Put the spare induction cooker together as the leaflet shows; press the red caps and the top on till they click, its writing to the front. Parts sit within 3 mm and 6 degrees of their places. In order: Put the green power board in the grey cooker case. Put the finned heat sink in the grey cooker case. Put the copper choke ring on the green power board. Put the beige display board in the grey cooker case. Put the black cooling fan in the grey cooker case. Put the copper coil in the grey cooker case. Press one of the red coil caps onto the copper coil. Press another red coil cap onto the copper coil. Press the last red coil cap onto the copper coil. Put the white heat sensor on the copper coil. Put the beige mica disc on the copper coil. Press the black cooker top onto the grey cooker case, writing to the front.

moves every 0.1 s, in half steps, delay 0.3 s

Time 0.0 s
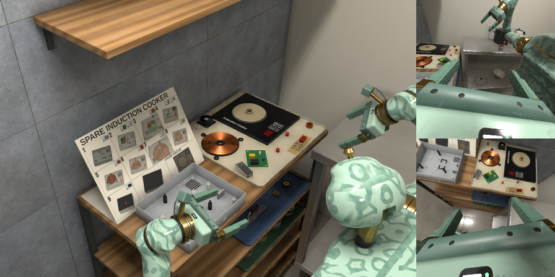C538 R604695515446573542537476590110e682708502 L515703444579513560559508420110e481753368

hold
B501500500
B503498500
R500500500 L500500500 B506496500
B509495500
B512493500
B514491500
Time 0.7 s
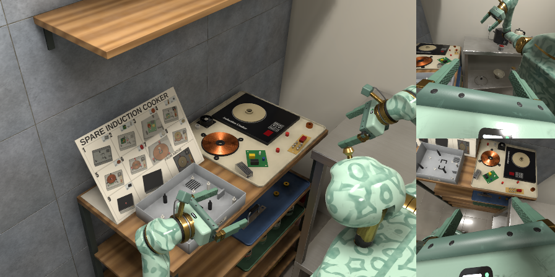C538 R604694516446573542537476590110e681708503 L515703445579513560559508420110e481753368

B517490500
B519489499
B521487499
B523486500
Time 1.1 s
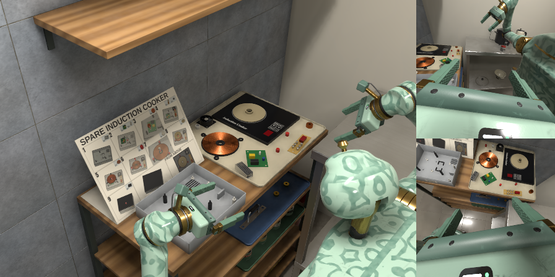C538 R602695522446573542537476590110e680708508 L513703451579513560559508420110e479753374

L502498500 B525485500
B526485500
B527484500
B528484499
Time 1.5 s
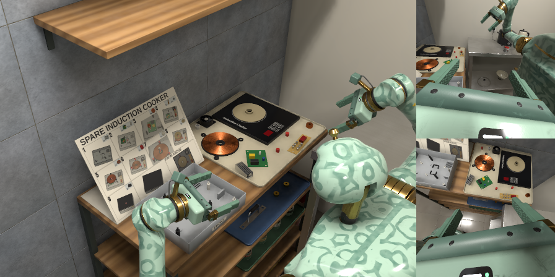C538 R600695533446573542537476590110e677708518 L511703462579513559559508420110e477753384

B528483499
B528483500
B528483500
B528484499
